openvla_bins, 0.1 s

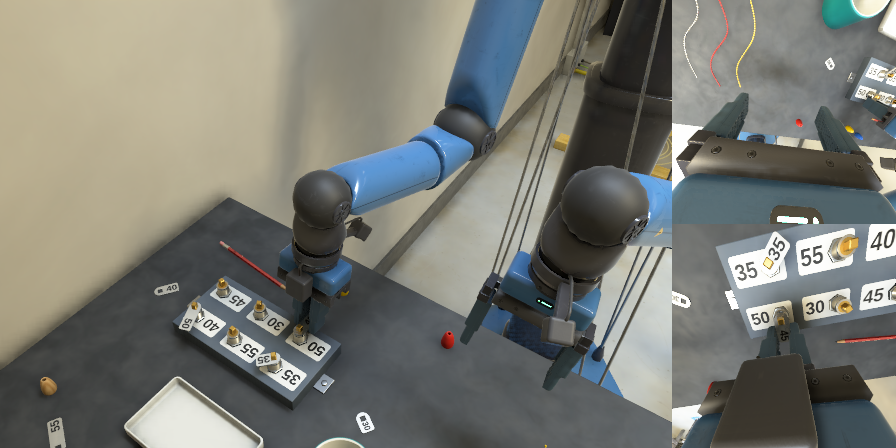R -40 142 879, -10 78 62, -81 -42 40, 18. L 206 151 685, -21 76 62, -85 -45 27, 94. Camera 1602, 0 -73 -68

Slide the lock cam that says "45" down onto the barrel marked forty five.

128 128 128 128 129 127 1 128 128 128 128 128 128 255
